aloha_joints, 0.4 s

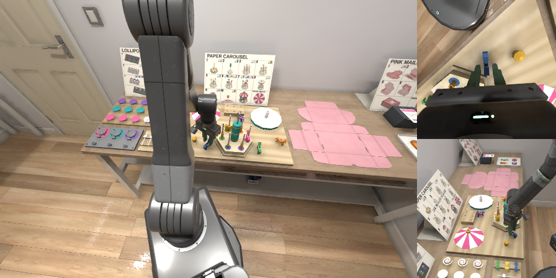R joints 26 35 110 0 36 35, 368 -221 65, 0 0 -100, 87 48 0, 27. Torso joints 428. Camera -98 -30 685, 59 -24 -77, -38 -92 0
[0.449, 0.604, 1.915, -0.002, 0.624, 0.617, 0.24, 0.428]

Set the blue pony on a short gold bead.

[0.449, 0.633, 1.920, -0.002, 0.591, 0.617, 0.08, 0.428]
